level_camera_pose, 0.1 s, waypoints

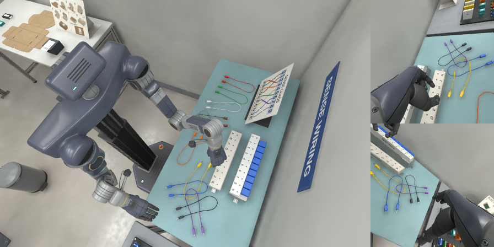R -301 988 70, 0 100 0, 90 0 -43, 96, tips 15 -12 123, 21 106 124, 4 106 125, -13 107 122, -28 104 102. L 13 1001 283, -17 96 21, -31 -26 91, 12, tips 16 -26 124, 16 -63 124, 6 -44 74, -10 -40 66, -21 -39 59. Base. Camera 1222, -11 89 44, 99 12 0
R425747268500600500590500457096t500500500i500500500m500500500r500500500l500500500 L503750321483596521469474591012t500500500i500500500m500500500r500500500l500500500 B500500500

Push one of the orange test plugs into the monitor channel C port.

R425747267500600500590500457096 L502753323482595527484471594000t501479494i502518494m500500497r500500497l500500498
